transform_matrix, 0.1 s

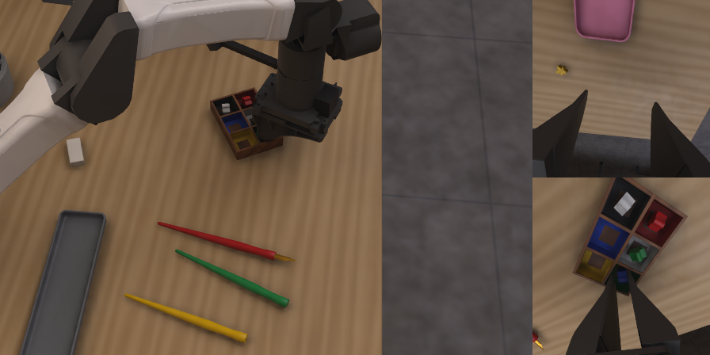R 425 -22 826, 0 0 -100, 30 95 0, 16. L 397 296 906, 0 -2 -100, 2 100 -2, 75. Camera 520 -741 1683, -8 59 -80, 99 15 2
right matrix: -0.952 0.305 -0.003 0.425 0.305 0.952 -0.003 -0.022 0.002 -0.004 -1.000 0.826; gripper: 0.016
left matrix: -1.000 0.024 -0.004 0.397 0.024 0.999 -0.024 0.296 0.003 -0.024 -1.000 0.906; gripper: 0.075

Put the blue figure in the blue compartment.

right matrix: -0.952 0.305 -0.001 0.426 0.305 0.952 -0.002 -0.021 0.001 -0.002 -1.000 0.825
